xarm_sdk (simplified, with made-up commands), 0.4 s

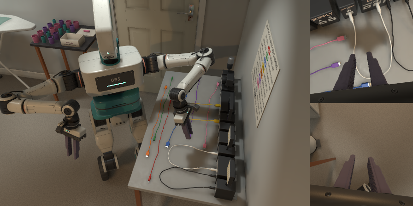R 409 -288 171, 20 -21 -96, -71 -71 0, 30. L 464 299 154, 21 21 -95, 75 -66 2, 27. Base. Camera 1218 -119 1159, -70 22 -68, 31 95 -2
right.set_servo_cartesian([408.9, -287.5, 171.3, 179.8, -17.0, -45.1])
right.set_gripper_position(202)
left.set_servo_cartesian([463.7, 298.8, 153.9, 179.0, -17.4, 48.7])
left.set_gripper_position(177)
base.move(0.0, 0.0, 0.0)

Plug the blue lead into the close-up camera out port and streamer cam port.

right.set_servo_cartesian([408.7, -287.4, 171.5, 179.8, -17.1, -45.1])
left.set_servo_cartesian([409.1, 287.2, 170.9, 179.6, -16.8, 45.7])
left.set_gripper_position(197)
base.move(0.1, 0.1, 0.0)
